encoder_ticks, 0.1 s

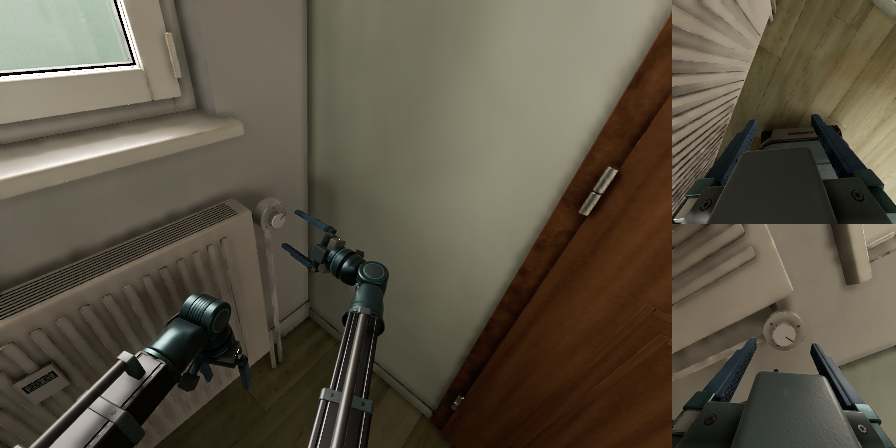R joints 4 111 122 90 -62 -150, 808 -14 750, 53 85 0, 43 -27 86, 80. L joints -12 50 50 0 -90 12, 541 68 511, 0 0 -100, 0 -100 0, 80. Torso joints 260. Camera 251 -192 1207, 79 10 -60, 17 -98 5
2096,111,122,3076,1339,345,80,1915,50,50,2048,1024,2181,80,260

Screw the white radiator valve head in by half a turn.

2114,107,118,3076,1319,345,80,1915,50,50,2047,1024,2181,80,260
